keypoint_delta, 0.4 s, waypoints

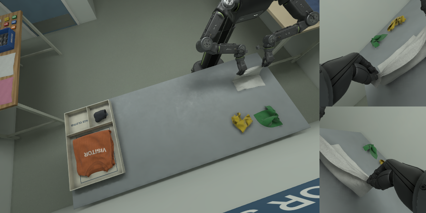R 603 1073 686, 6 99 -14, 38 -16 -91, 0, tips 11 40 103, 18 36 103, 2 47 108, -10 39 103, -24 40 92. L 800 1072 749, 3 99 -15, -22 15 96, 0, tips 12 -34 104, 18 -43 106, 3 -42 105, -11 -38 102, -23 -40 92. Base. Camera 1187, -6 93 35, 100 7 0

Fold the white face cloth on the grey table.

R499506502497501509501501501t508537473i496480487m502481489r500500500l500500500 L499507502500499503500500503t508459471i496526485m501512492r500500500l500500500
